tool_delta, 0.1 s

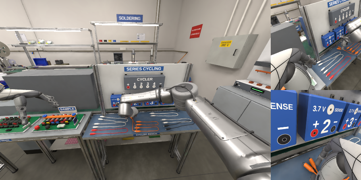R -44 528 583, -25 91 32, 75 -3 66, 12, tips 16 31 122, 18 71 124, 7 47 80, -11 43 71. L -433 281 332, 33 94 -10, -26 -1 -96, 104, tips 9 10 133, 25 -112 135, 6 -113 135, -11 -113 131. Base. Camera 1340, 0 44 90, 100 0 0

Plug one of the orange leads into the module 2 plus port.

R491494516498498484499t500501500i500500500m500500500r500501499 L500500500 B500500500
